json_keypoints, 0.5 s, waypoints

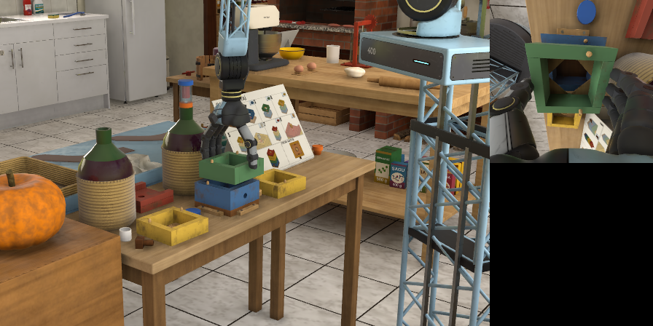R 384 -471 152, 0 0 -100, 49 -87 0, 134, tips 0 -81 176, 30 76 178, 0 76 178, -30 76 178. Base. Camera 1169 1483 752, -37 -88 -28, -92 39 1
{"arm": {"points": [384.4, -470.2, 271.8, 346.7, -403.3, 151.8, 421.4, -537.7, 151.9], "thumb": [0.0, -81.0, 176.5], "index": [30.3, 76.1, 178.2], "middle": [0.0, 76.1, 178.3], "ring": [-30.3, 76.0, 177.9]}, "base": [0.0, 0.0, 0.000]}

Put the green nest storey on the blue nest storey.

{"arm": {"points": [387.0, -468.9, 271.4, 353.3, -409.1, 150.8, 422.1, -529.9, 151.9], "thumb": [0.0, -47.5, 179.7], "index": [30.3, 58.8, 180.4], "middle": [0.0, 58.6, 180.4], "ring": [-30.3, 58.4, 179.9]}, "base": [0.1, 0.0, 0.000]}
